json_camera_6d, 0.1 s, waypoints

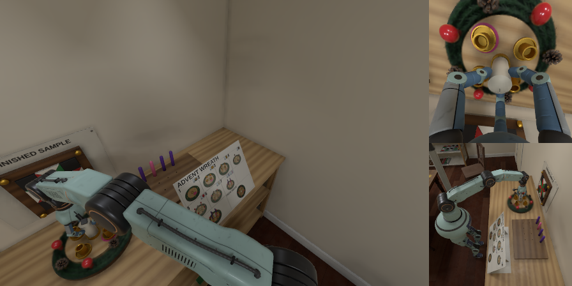R -522 333 662, -1 80 60, -87 29 -40, 34, tips 0 -25 146, 21 12 146, -22 12 146. Base. Camera 782, 0 -80 -60
{"arm": {"position": [-0.522, 0.333, 0.662], "rotation": [0.489, 0.526, -0.696, -0.872, 0.288, -0.396], "gripper": 0.034, "thumb": [0.000, -0.025, 0.146], "index": [0.021, 0.012, 0.146], "middle": [-0.022, 0.012, 0.146]}, "base": [0.000, 0.000, 0.000]}

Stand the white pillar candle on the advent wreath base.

{"arm": {"position": [-0.522, 0.337, 0.665], "rotation": [0.496, 0.532, -0.686, -0.868, 0.290, -0.403], "gripper": 0.019, "thumb": [0.000, -0.010, 0.139], "index": [0.001, 0.001, 0.136], "middle": [-0.002, 0.001, 0.135]}, "base": [0.000, 0.001, 0.000]}
